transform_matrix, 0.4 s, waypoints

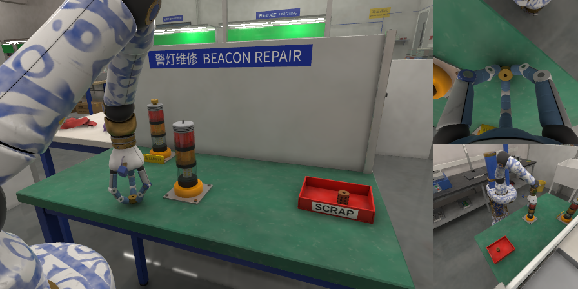R 429 170 22, 0 0 -100, -26 97 0, 21, tips 0 -19 146, 16 9 146, -16 9 146. Base. Camera 18 -374 389, 80 51 -33, 53 -85 -3
matrix: -0.967 -0.255 -0.005 0.429 -0.255 0.967 -0.001 0.170 0.005 0.001 -1.000 0.022; gripper: 0.021; thumb: 0.000 -0.019 0.146; index: 0.016 0.009 0.146; middle: -0.016 0.009 0.146
base: 0.000 0.000 0.000

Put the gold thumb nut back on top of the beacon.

matrix: -0.907 -0.420 -0.003 0.429 -0.420 0.907 -0.001 0.166 0.003 0.000 -1.000 0.070; gripper: 0.007; thumb: 0.000 -0.012 0.143; index: 0.006 0.004 0.141; middle: -0.006 0.003 0.142
